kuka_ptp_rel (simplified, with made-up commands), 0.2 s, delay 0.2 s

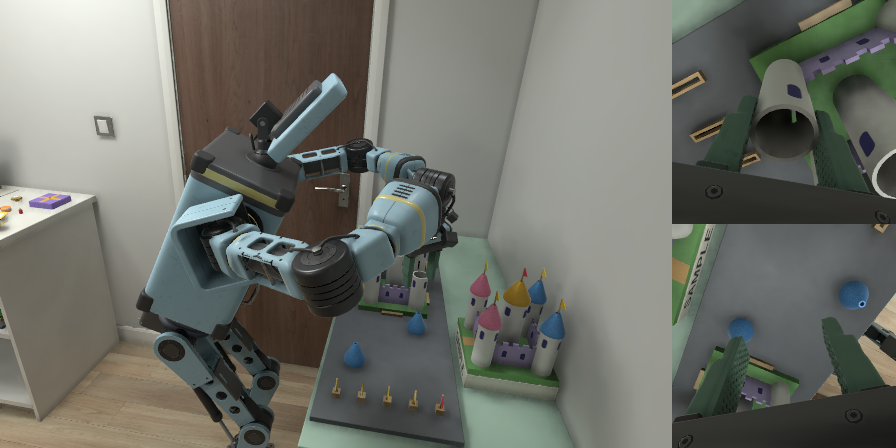R joints 132 53 -86 102 105 -106 -69, 476 -285 1113, 0 0 -100, -86 -51 0, 57. L joints 128 15 -102 76 -76 85 10, 564 61 1007, 1 0 -100, -76 -65 -1, 42. Torso joints 427. Base. Camera 258 -1063 1570, 4 92 -40, 100 -2 5

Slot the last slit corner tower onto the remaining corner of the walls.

L: PTP_REL {A1 -0.41, A2 0.02, A3 -0.19, A4 0.15, A5 -0.32, A6 -0.41, A7 0.11}
L: GRIP(39.1)
